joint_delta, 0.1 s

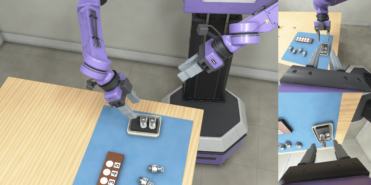R joints 93 61 80 75 -31 -89 -51, 575 -326 99, 4 50 -86, -100 7 0, 57. L joints 122 5 58 78 -5 -37 123, 541 -171 241, 11 -75 -65, -97 6 -24, 34. Torso joints 752. Camera 1299 -220 1019, -65 -8 -76, -8 100 -3

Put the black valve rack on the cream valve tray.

R529501498499519466524500 L500499500499500500500500
